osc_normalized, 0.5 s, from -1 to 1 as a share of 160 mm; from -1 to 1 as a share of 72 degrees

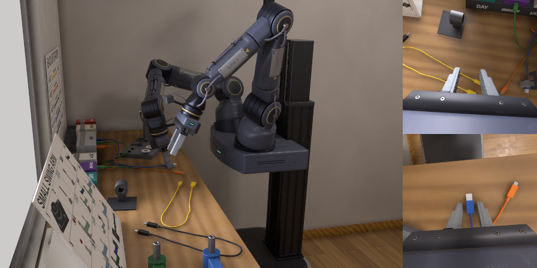R 395 116 14, -26 0 -97, 0 100 0, 29. L 417 338 141, 44 0 -90, 2 -100 0, 40. Base. Camera 645 1603 548, -24 -93 -27, -97 24 1

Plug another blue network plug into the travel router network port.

[-0.001, 0.000, 0.003, 0.000, 0.000, 0.000, 0.86, 0.000, 0.000, 0.000, 0.000, 0.000, 0.000, 0.27, 0.000, 0.000, 0.000]
